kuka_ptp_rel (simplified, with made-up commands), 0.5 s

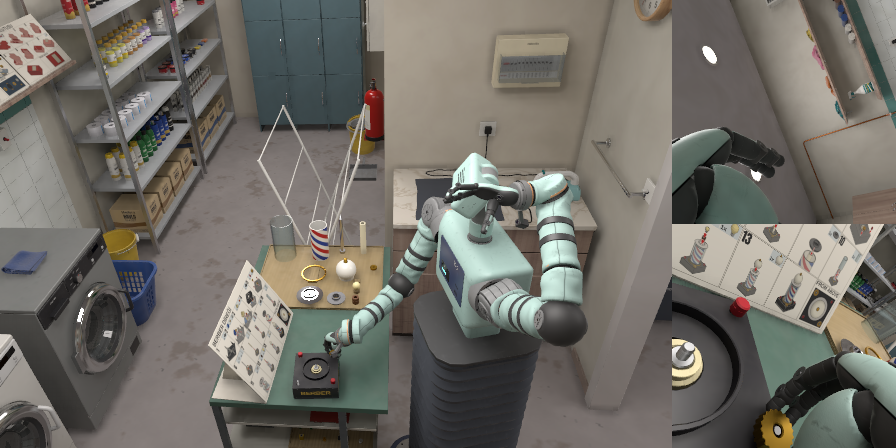R joints 23 3 -37 84 30 -135 148, 419 -115 933, 0 0 -100, 46 -89 0, 25, tips 11 21 104, 21 58 105, 4 58 105. L joints 160 93 -54 125 138 -133 52, 155 258 1711, 81 54 -21, -58 69 -44, 81, tips 13 10 103, 18 -89 104, 3 -90 105. Torso joints 443. Base. Camera 545 1124 2340, -11 -81 -57, -98 17 -6

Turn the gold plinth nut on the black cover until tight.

R: PTP_REL {A1 0.47, A2 0.72, A3 -0.67, A4 0.21, A5 1.20, A6 -0.20, A7 0.31}
R: GRIP(30.0)
R: SET_thumb({thumb_x 1.2, thumb_y -2.2, thumb_z 0.1})
R: SET_index({index_x 0.4, index_y 2.9, index_z 0.1})
R: SET_middle({middle_x 0.0, middle_y 2.8, middle_z 0.2})
L: PTP_REL {A1 -0.03, A2 -0.11, A3 -0.03, A4 -0.07, A5 -0.07, A6 0.00, A7 0.00}
